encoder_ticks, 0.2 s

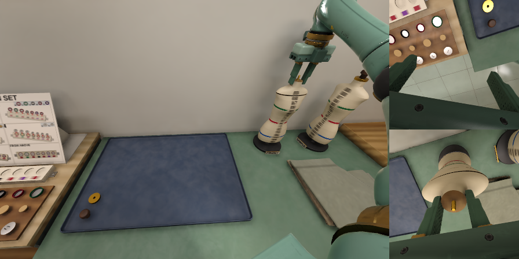R joints 114 63 -86 49 139 -142 -118, 481 -601 353, 0 1 -100, -37 -93 -1, 35. L joints 108 57 -85 83 142 -131 23, 518 387 316, 0 0 -100, -78 -62 0, 110. Torso joints 335. Base. Camera 144 -33 579, 69 -29 -67, -39 -92 0
3349,2764,1070,2609,3626,437,708,35,3271,2693,1077,2989,3666,553,2311,110,335,0,0,2048

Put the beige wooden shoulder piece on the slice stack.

3342,2767,1073,2615,3621,445,704,29,3271,2693,1077,2989,3666,553,2310,110,335,0,0,2048
